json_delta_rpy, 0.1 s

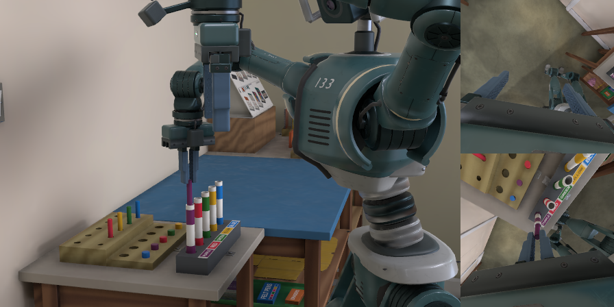R 358 -218 210, 1 0 -100, -92 -39 -1, 11. L 358 402 436, 0 0 -100, 0 -100 0, 110. Base. Camera 451 1312 563, -12 -97 -19, -99 12 -1

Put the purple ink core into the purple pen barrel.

{"right": {"position": {"x": 0.1, "y": 0.1, "z": -13.5}, "grip": 0.07}}
